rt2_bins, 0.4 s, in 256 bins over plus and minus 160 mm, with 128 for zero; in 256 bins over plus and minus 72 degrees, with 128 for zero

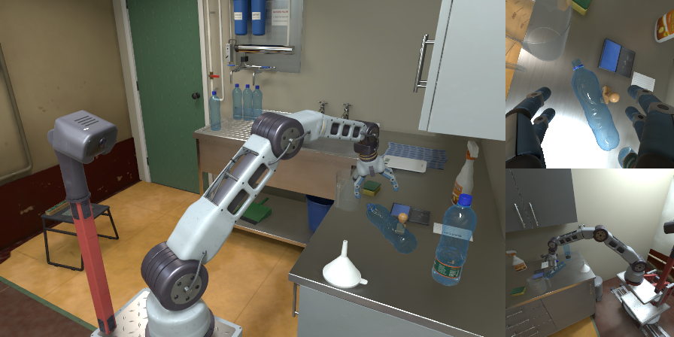R 998 -348 1072, 36 -21 -91, 25 -92 31, 114, tips 18 -65 147, 18 65 147, -18 65 147, -18 -65 147. Base. Camera -224 -475 1638, 82 42 -39, 46 -89 -1

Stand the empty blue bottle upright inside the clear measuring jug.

0 133 124 108 125 144 152 24 128 128 128 128 128 128 128 128 128 128 128 128 128 128 128
